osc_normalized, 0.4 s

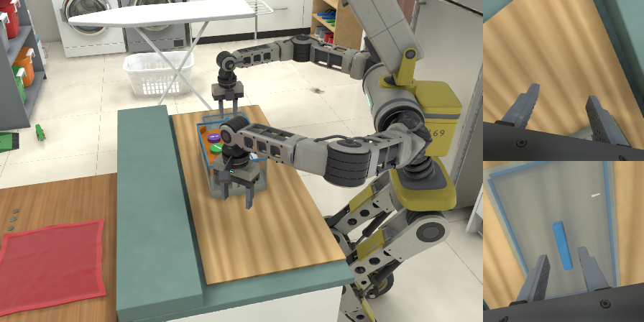R 564 -273 79, 0 0 -100, -94 -33 0, 39. L 471 289 130, 0 0 -100, 90 -43 0, 63. Base. Camera 362 1186 871, 9 -82 -56, -100 -9 -2

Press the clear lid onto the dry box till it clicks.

[0.000, -0.001, -0.082, 0.000, 0.000, 0.000, 0.29, 0.000, 0.000, 0.000, 0.000, 0.000, 0.000, -0.15, 0.000, 0.000, 0.000]
